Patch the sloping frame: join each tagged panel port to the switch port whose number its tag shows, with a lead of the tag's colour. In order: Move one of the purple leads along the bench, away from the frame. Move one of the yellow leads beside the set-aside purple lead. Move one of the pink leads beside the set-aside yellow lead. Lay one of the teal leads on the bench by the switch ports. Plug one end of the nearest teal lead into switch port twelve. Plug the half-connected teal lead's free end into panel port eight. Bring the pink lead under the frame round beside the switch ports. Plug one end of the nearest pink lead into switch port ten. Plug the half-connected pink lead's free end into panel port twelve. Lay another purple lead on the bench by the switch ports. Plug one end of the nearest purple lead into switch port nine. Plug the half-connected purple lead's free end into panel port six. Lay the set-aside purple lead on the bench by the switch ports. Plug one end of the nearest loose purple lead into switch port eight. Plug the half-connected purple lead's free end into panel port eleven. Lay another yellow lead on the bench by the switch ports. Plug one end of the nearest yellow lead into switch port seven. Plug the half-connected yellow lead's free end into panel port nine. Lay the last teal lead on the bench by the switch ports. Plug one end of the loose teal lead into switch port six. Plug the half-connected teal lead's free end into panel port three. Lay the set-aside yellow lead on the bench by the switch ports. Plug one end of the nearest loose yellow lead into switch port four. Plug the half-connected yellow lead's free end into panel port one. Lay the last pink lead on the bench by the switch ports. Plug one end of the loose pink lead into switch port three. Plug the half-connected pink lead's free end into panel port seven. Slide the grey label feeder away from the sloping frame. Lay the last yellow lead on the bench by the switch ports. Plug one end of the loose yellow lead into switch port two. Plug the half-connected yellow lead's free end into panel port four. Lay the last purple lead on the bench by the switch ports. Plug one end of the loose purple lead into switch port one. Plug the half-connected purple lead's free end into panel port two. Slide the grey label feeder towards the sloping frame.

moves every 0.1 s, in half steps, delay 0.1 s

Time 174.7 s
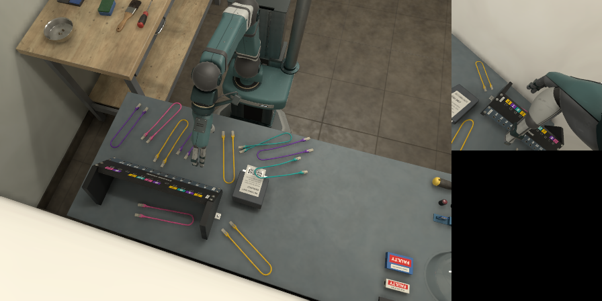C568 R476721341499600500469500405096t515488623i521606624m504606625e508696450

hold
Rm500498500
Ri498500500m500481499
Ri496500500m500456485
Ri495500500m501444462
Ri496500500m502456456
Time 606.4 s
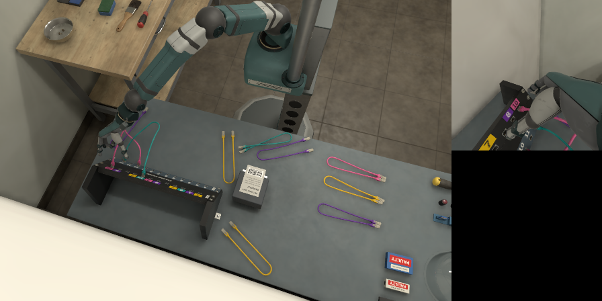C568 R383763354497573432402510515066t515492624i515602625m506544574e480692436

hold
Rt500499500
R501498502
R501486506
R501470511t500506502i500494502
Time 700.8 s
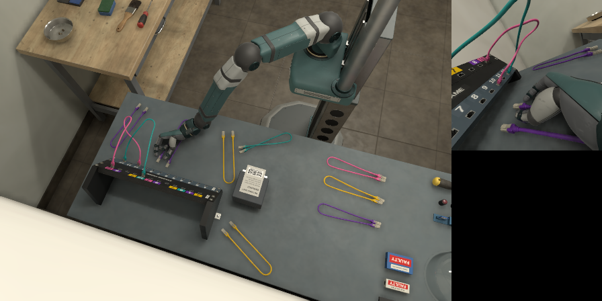C568 R416810370462535415409500541013t515528625i515568626m506544574e510724428

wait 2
Rt500505500i500494500
hold
Rt500505500i500493500
Rt500505500i501493500
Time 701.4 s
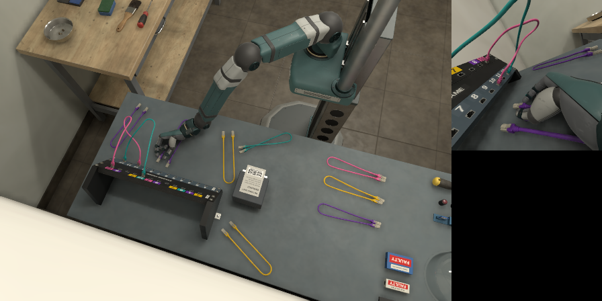C568 R416810370462535415409500541007t515531625i515562626m506544574e510724428

Rt500505500i501493500
Rt500505500i500499500
Rt500504499i501494498
Rt500511497i502487496m500500498
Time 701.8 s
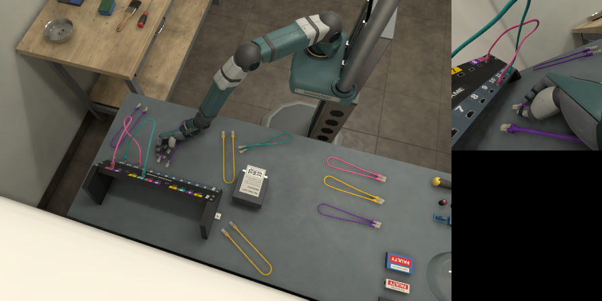C568 R416810370462535415409500541002t515534625i516559627m506544574e510724428

Rt501516494i503481493m500500497
Rt501518494i503480493m500500497
Rm500500497
Rm500500497
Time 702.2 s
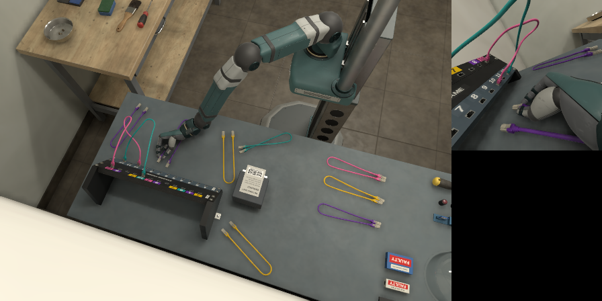C568 R416810370462535415409500541000t516535625i516557626m506544572e510724428

Rm500500497
hold
Rm500500497
hold
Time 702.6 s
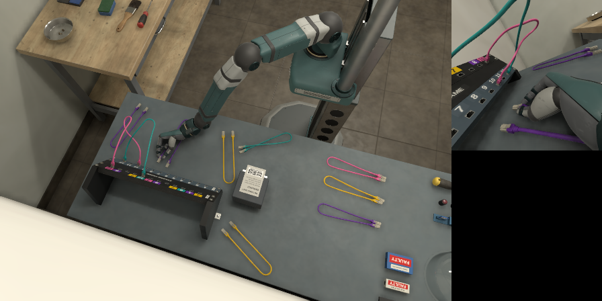C568 R416810370461535415409500541001t516535625i516557626m506544570e510725428

hold
Rm500500497
hold
R500502500
Rm500500497
R500498500
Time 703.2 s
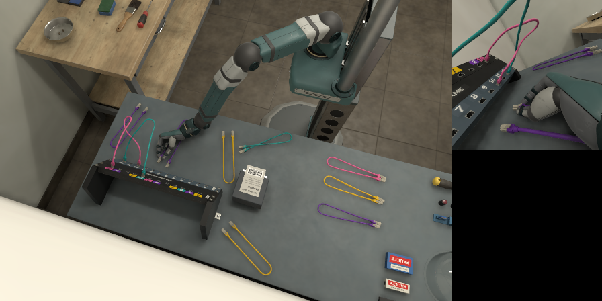C568 R416810370461535415409500541001t516535625i516557626m506545566e510725428

R500490500
R498478501502500499500
R495466498507498497500
R489458496517496494500
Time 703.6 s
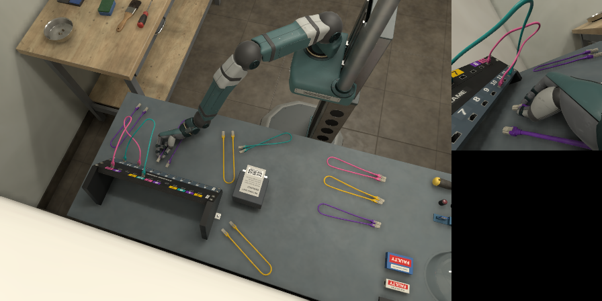C568 R416807370462536415409500541001t515535625i516557626m506545564e511723428

R481448491527492492500
R475444490534490488500
R473442489536488487500
R476452482528488489500
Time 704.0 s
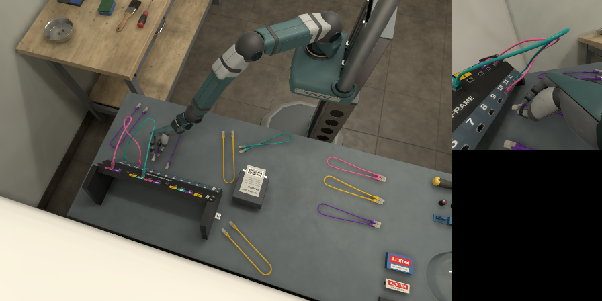C568 R412798368469555422407499536001t515535625i516557626m506545564e512713429

R481470474517492494500
R485488467507494497500
R487498468504496498500
R492500477
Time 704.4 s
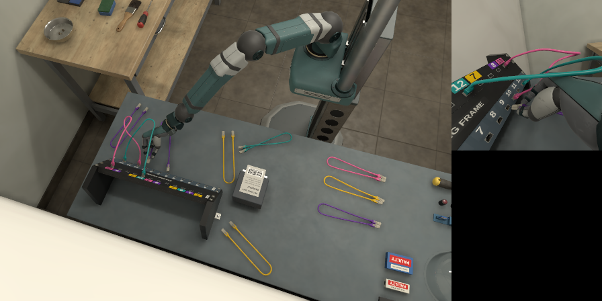C568 R409793364476564427405499531001t515535625i516557626m506545564e513711428

hold
R499498498
hold
hold
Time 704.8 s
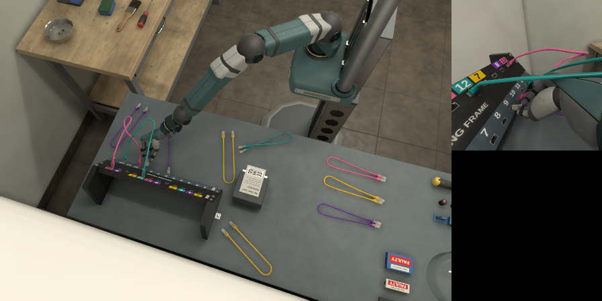C568 R408793361477565427404499529001t515535625i516557626m506545564e513713427

hold
R500500500500500500500
R497500499506498495500
R494500496514496487500
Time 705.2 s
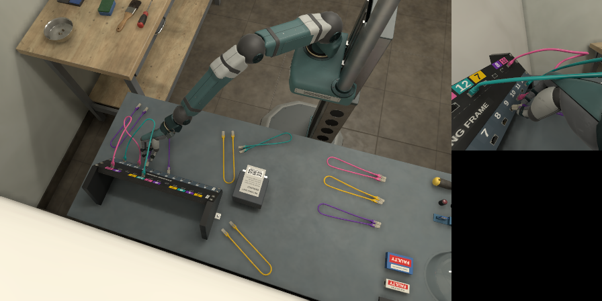C568 R408793360477565428404499529001t515535625i516557626m506545564e513713427

R491500495514496487500
R495502494509498491500
hold
R499500498
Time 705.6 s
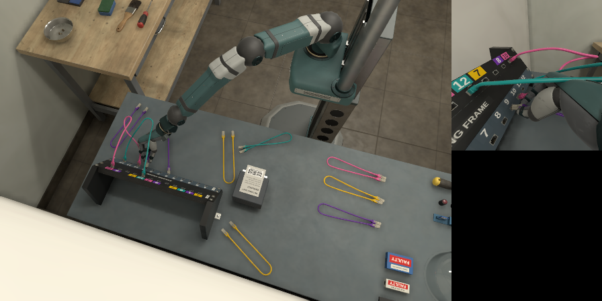C568 R407794359484572432404505527001t515535625i516557626m506545564e512716427

R498498501500500500500
hold
hold
hold
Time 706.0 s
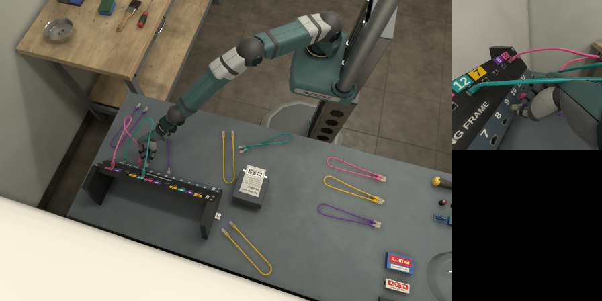C568 R406793359484572433404505527001t515535625i516557626m506545564e512717427

R500504500
R498506501501500502500
R496506500
R496504500
R500504500500500500500
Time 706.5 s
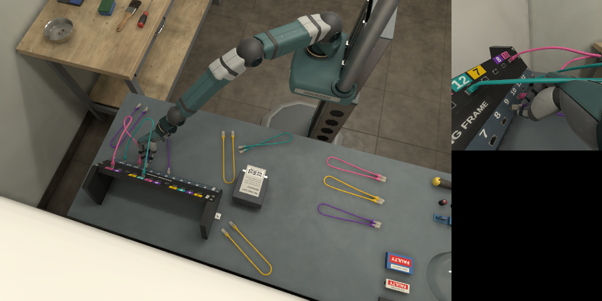C568 R406794359484572433404504527001t515535625i516557626m506545564e512718427

hold
hold
hold
hold
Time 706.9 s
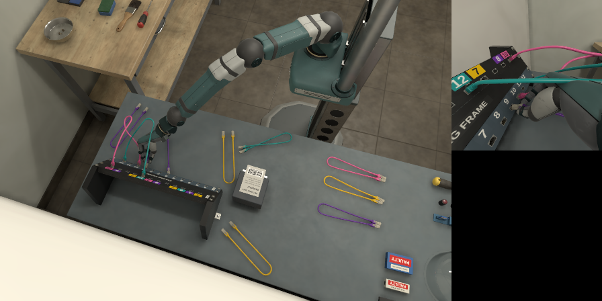C568 R406795359484572432404504527001t515535625i516557626m506545564e512718427

hold
hold
R499502498
hold
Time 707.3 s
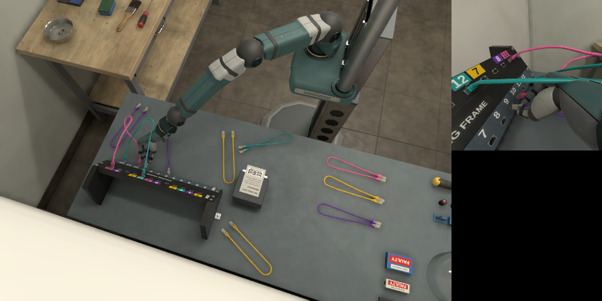C568 R406795359484572433404504527001t515535625i516557626m506545564e512718427

hold
R499502498
hold
hold
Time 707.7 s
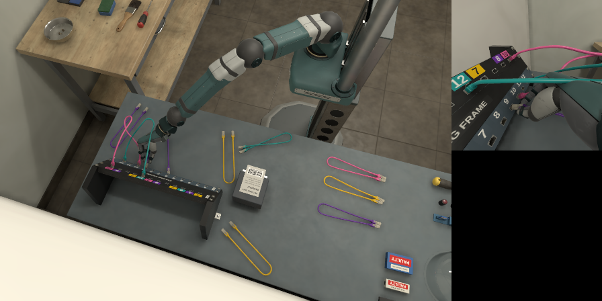C568 R406795359484572432404504527001t514535625i516557626m506545564e512719427

hold
hold
R500500500
hold
R502500499
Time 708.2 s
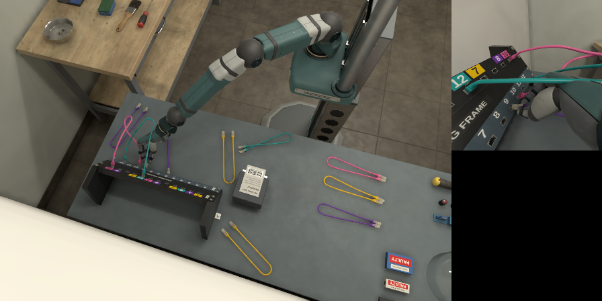C568 R406795359484572433404504527001t514535625i516557626m506545564e512718427

hold
R502500499
hold
hold
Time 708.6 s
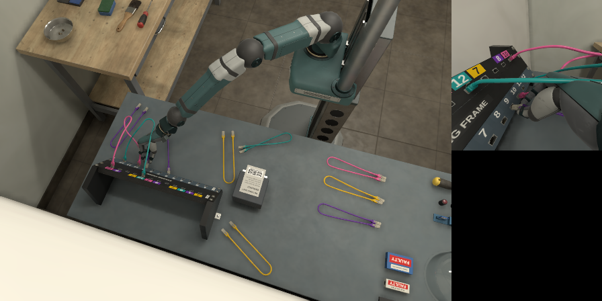C568 R406795359484572432404504527001t514535625i516557626m506545564e512718426

hold
hold
R499500498
hold
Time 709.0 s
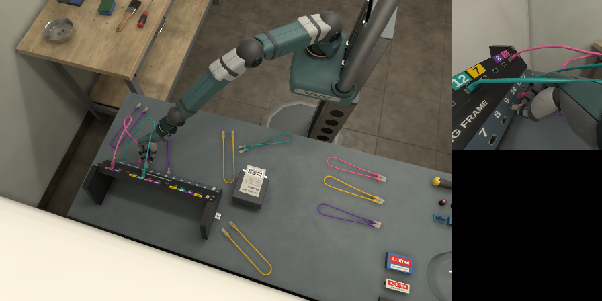C568 R406795359484572432404504527001t514535625i516557626m506545564e512718426

hold
R499500498
R497500499
R497502499
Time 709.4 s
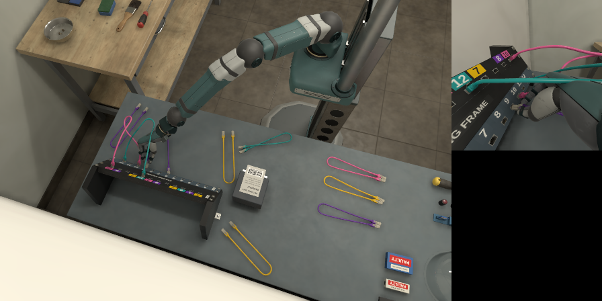C568 R406795359484572432404504527001t514535625i516557626m506545564e512718426

hold
R497502499
R499504498
R499504498
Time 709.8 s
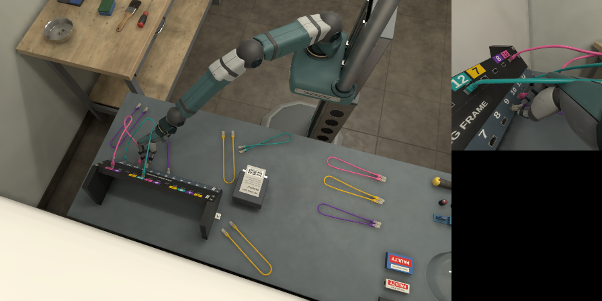C568 R406795359484572432404504527001t514535625i516557626m506545564e512719426

hold
hold
hold
R499502498
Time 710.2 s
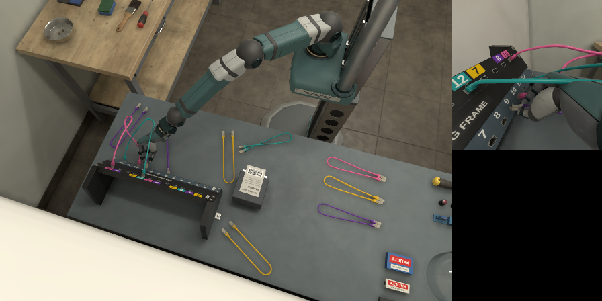C568 R406795359484572432404504527001t513535625i516557626m506545564e512719426

R500500500
hold
R498500501
hold
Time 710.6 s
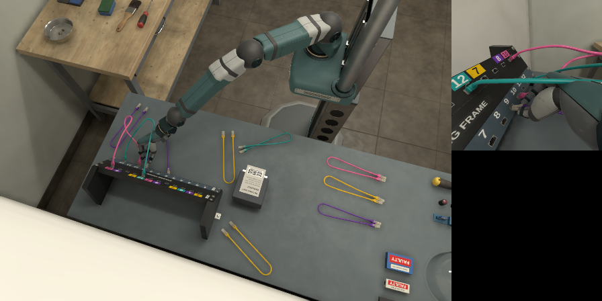C568 R406795359484572432404504527001t513535625i516557626m506545564e512719426

hold
R500500500
hold
hold
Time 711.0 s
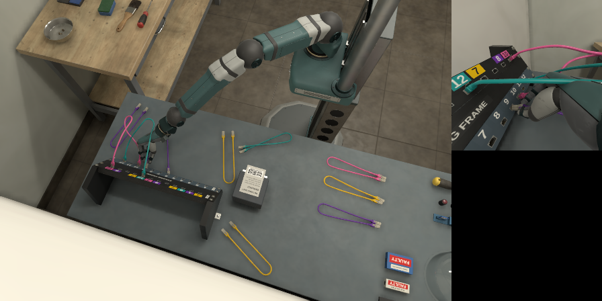C568 R406795359484572433404504527001t514535625i516557626m506545564e512719426

R500500500498502496500
R498500501498504492500
R498500501499504489500
R498500501499504489500
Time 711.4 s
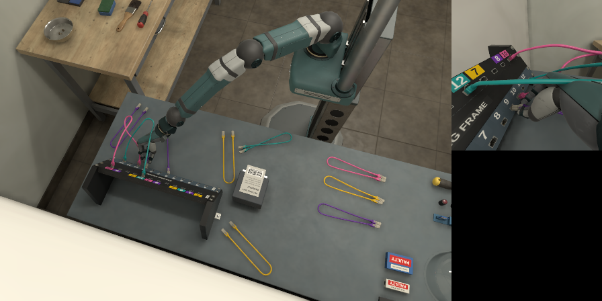C568 R405795359485572432404506528001t514535625i516557626m506545564e512719426

R498500501498504492500
R499500503498504492500
R499502503499504494500
hold
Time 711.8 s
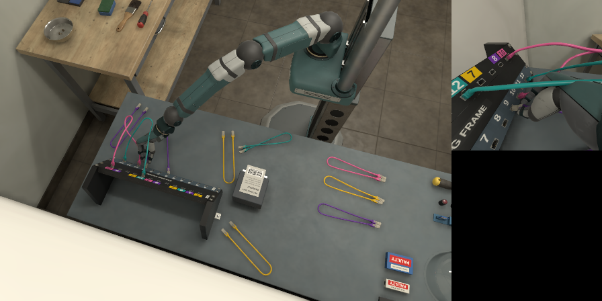C568 R405795359487572432406512531001t514535625i516556626m506545564e512721426

hold
hold
hold
hold
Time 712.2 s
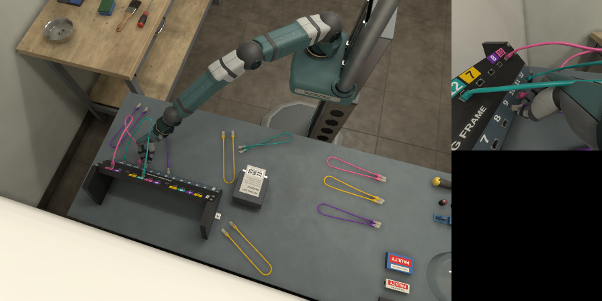C568 R405795359488572432406514532001t514535625i516556626m506545564e512721426

hold
hold
R498502501
R497502499
R497504499
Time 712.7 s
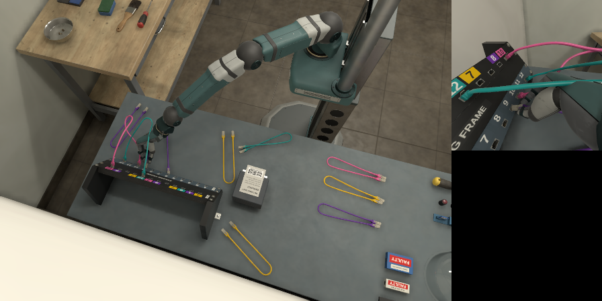C568 R405795359488572432406514532001t514535625i516556626m506545564e512721426

R499504498
R499504498
hold
hold
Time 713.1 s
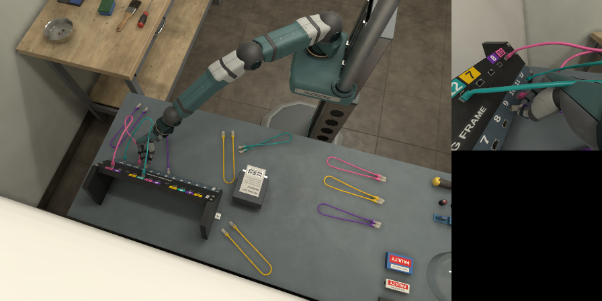C568 R405795359488572432406514532001t513534625i516556626m506545564e512722426

R499504498502496504500
R498504496506492508500
R496502497507492506500
R496502495506496499500
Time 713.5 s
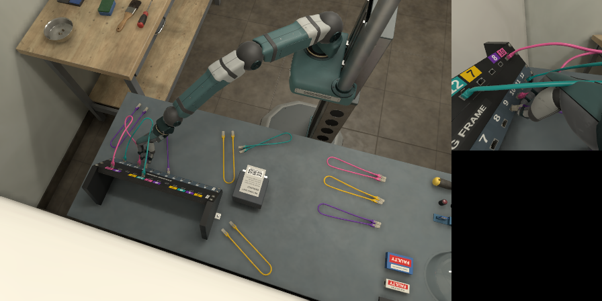C568 R405795359487573433405511529001t513534625i516556626m506545564e512722426

R496502495505496497500
R497502495505496497500
R497502495
hold
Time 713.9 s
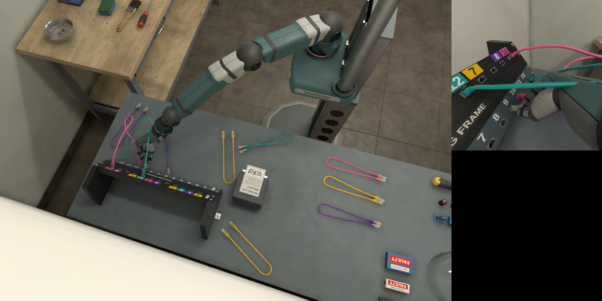C568 R405795359490576436404510527001t513534625i516556626m506545564e511723426

hold
R499502494
R501502493
R501500493
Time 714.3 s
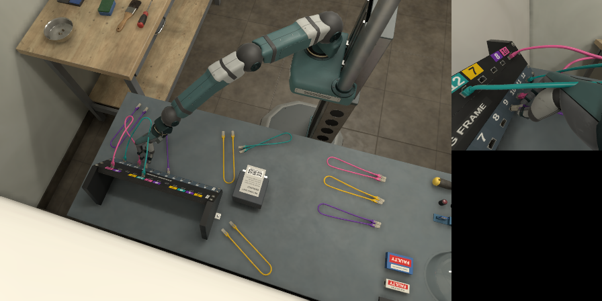C568 R405795359490576436404510527001t513534625i516556626m506545564e511724426

R503500492
R503500492
R505498491
R504500494
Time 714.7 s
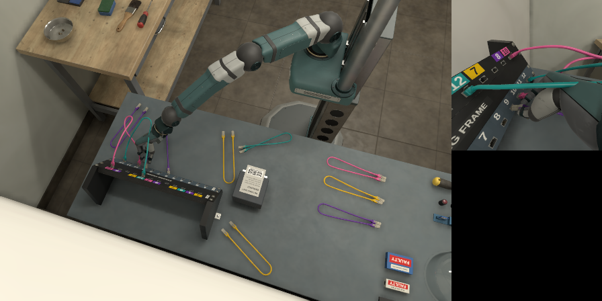C568 R405795359490576436404510527001t513534625i516556626m506545564e511723426

hold
hold
hold
hold
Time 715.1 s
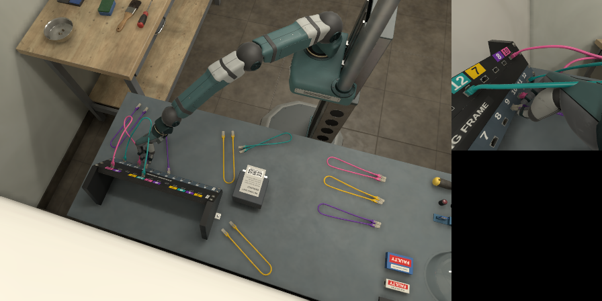C568 R405795358490576436404510527001t514534625i516556626m506545564e512722426

R502500495502498499500
R502500495503498496500
R502500495503500492500
R502500495505498491500
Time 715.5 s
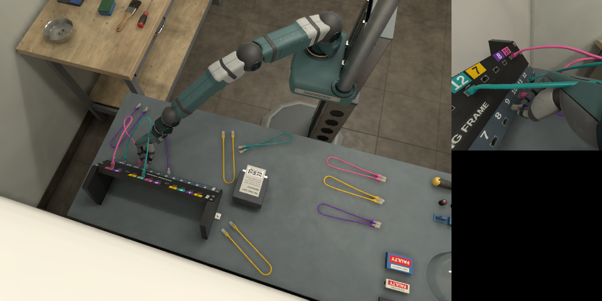C568 R405795358491577436404510526001t514534625i516556626m506545564e512723426

R501500493506496495500
R501500493507494497500
R503500492506494495500
R503500492
